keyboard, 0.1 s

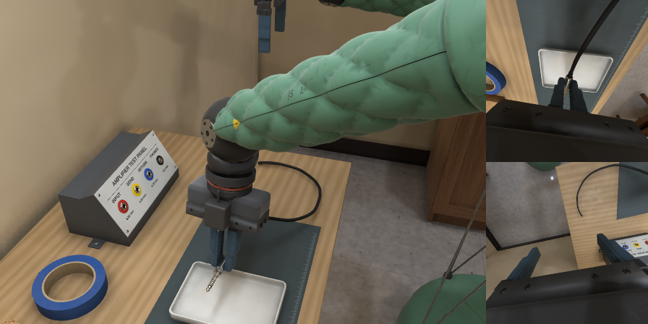R 57 327 900, 0 100 0, -30 0 -95, 110. L -33 521 483, -9 97 -20, 91 0 -41, 12. Camera 601, 0 58 82, 100 1 0

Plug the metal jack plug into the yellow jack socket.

L> a4 r5 w10 i1 e6 l1 x12
